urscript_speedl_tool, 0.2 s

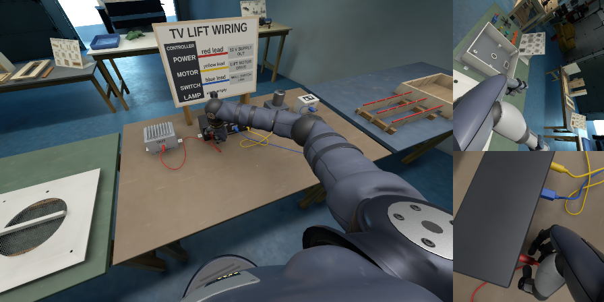R -76 527 538, -60 79 15, 80 56 22, 10, tips 16 29 106, 18 63 107, 7 45 63, -10 43 56, -22 42 50. L -585 84 121, -46 11 88, 79 -40 46, 96, tips 15 12 123, 21 -106 124, 4 -106 125, -13 -107 122, -28 -104 102. Base. Head -22 49. Camera 563, 0 76 65, 100 0 0

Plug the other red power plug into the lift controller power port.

speedl(in_tool([-0.011, -0.003, -0.064, 0.00, 0.00, 0.00]), a=5) # right
rq_move(214) # right
set_thumb([0.000, 0.008, 0.000]) # right
set_index([0.000, 0.000, 0.000]) # right
set_middle([0.000, -0.005, 0.010]) # right
set_ring([0.000, -0.004, 0.020]) # right
set_little([0.001, -0.003, 0.027]) # right
speedl(in_tool([0.000, 0.000, 0.000, 0.00, 0.00, 0.00]), a=5) # left
rq_move(0) # left
set_thumb([0.000, 0.000, 0.000]) # left
set_index([0.000, 0.000, 0.000]) # left
set_middle([0.000, 0.000, 0.000]) # left
set_ring([0.000, 0.000, 0.000]) # left
set_little([0.000, 0.000, 0.000]) # left
set_base([0.000, 0.000, 0.00])
set_head([0.00, 0.00])
